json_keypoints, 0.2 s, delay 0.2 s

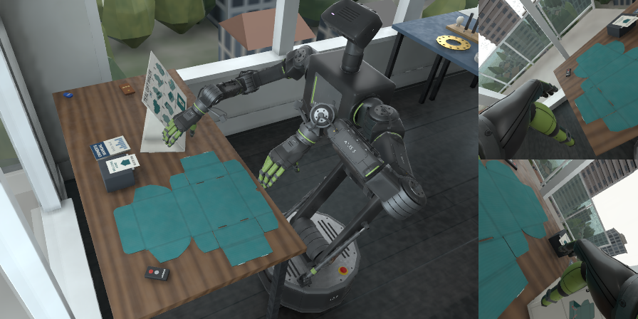R 565 -259 131, 25 -23 -94, 92 36 15, 96, tips 15 -12 123, 21 106 124, 4 106 125, -13 107 122, -28 104 102. L 409 243 328, 0 0 -100, -100 0 0, 96, tips 15 12 123, 21 -106 124, 4 -106 125, -13 -107 122, -28 -104 102. Base. Camera 885 956 1134, -32 -67 -66, -91 40 3
{"right": {"points": [534.6, -231.3, 244.0, 511.3, -280.2, 122.2, 617.9, -238.1, 140.2], "thumb": [15.0, -12.1, 123.1], "index": [21.1, 105.7, 124.2], "middle": [4.0, 106.4, 125.3], "ring": [-12.5, 106.8, 121.6], "little": [-28.2, 104.4, 102.2]}, "left": {"points": [409.0, 243.3, 448.5, 350.9, 243.3, 328.5, 466.9, 243.4, 328.4], "thumb": [15.1, 12.0, 123.1], "index": [21.1, -105.7, 124.2], "middle": [4.0, -106.2, 125.3], "ring": [-12.5, -106.9, 121.5], "little": [-28.1, -104.4, 102.2]}, "base": [0.0, 0.0, 0.000]}

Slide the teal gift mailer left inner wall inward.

{"right": {"points": [549.6, -231.3, 239.3, 490.7, -245.8, 120.7, 606.0, -233.4, 118.5], "thumb": [14.9, -12.0, 123.1], "index": [21.1, 105.6, 124.3], "middle": [3.9, 106.3, 125.3], "ring": [-12.6, 106.7, 121.6], "little": [-28.2, 104.3, 102.2]}, "left": {"points": [409.2, 243.6, 448.0, 351.1, 243.6, 328.1, 467.1, 243.6, 328.0]}}
